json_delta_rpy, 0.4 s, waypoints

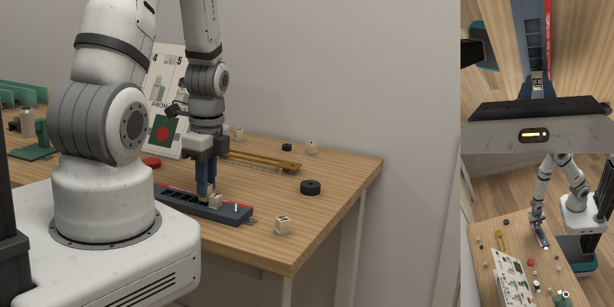R 368 112 55, -1 0 -100, 96 27 -1, 21. Base. Camera -341 -649 513, 67 66 -35, 70 -71 2

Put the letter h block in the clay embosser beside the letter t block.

{"arm": {"position": {"x": -0.1, "y": 0.2, "z": -3.3}, "rotation": {"roll": 0.0, "pitch": -0.1, "yaw": -0.1}, "grip": 0.00}}
